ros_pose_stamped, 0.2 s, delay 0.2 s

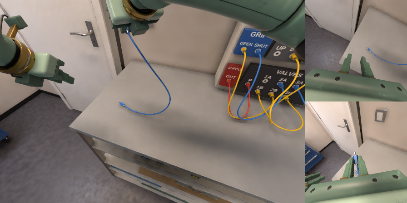R 586 74 1173, 74 37 -56, 45 -89 0, 13. L 502 271 1054, 58 -6 -82, -10 -100 0, 28. Base. Head 0 46. Camera 184 0 1286, 69 0 -72, 0 -100 0
right_pose: {position: {x: 0.5864, y: 0.0736, z: 1.1726}, orientation: {x: -0.860, y: -0.204, z: -0.454, w: 0.109}}
right_gripper: {position: 0.0135}
left_pose: {position: {x: 0.5016, y: 0.2707, z: 1.0538}, orientation: {x: 0.952, y: -0.047, z: 0.304, w: 0.014}}
left_gripper: {position: 0.0278}
base: {forward: 0.0000, left: 0.0000, turn_left: 0.000}
head: {pan: 0.000, tilt: 0.803}

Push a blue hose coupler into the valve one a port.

right_pose: {position: {x: 0.5926, y: 0.0396, z: 1.2722}, orientation: {x: -0.843, y: -0.090, z: -0.528, w: 0.056}}
right_gripper: {position: 0.0003}
left_pose: {position: {x: 0.5015, y: 0.2708, z: 1.0539}, orientation: {x: 0.951, y: -0.047, z: 0.304, w: 0.014}}
base: {forward: 0.0001, left: 0.0001, turn_left: 0.000}
head: {pan: 0.000, tilt: 0.801}
